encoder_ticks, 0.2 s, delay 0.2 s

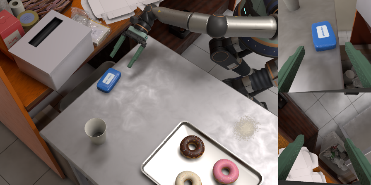R joints 138 19 -98 87 -46 100 -111, 358 -54 198, 0 0 -100, 0 100 0, 80. L joints 103 7 -122 53 53 -81 -77, 704 248 48, 60 68 -42, 75 -66 0, 80. Torso joints 125. Camera 644 1178 1225, 0 -55 -84, -100 6 -4
3613,2260,933,3032,1530,3191,783,80,3221,2126,658,2650,2653,1123,1168,80,125

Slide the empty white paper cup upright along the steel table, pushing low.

3613,2260,933,3032,1530,3191,783,80,3199,2117,653,2618,2642,1141,1166,80,125
